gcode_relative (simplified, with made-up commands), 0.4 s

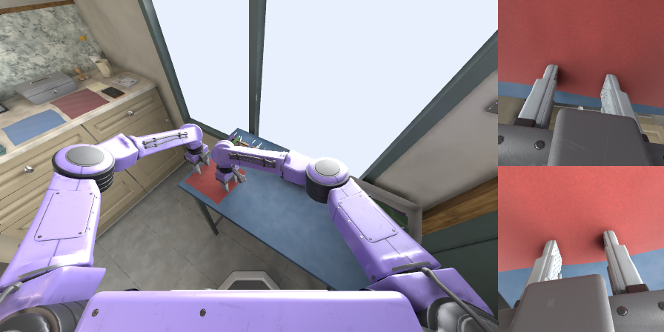R 521 87 14, 1 0 -100, 83 -56 1, 49. L 617 226 13, 0 0 -100, -83 56 0, 50. Base. Head 0 52. Camera 124 0 652, 62 0 -79, 0 -100 0

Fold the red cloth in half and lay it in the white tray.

T1 G91 G1 X0.1 Y0.0 Z-0.6 A0.0 B0.4 C0.0 S46.3
T2 G91 G1 X0.0 Y-0.3 Z-0.7 A0.0 B-0.1 C0.0 S45.8
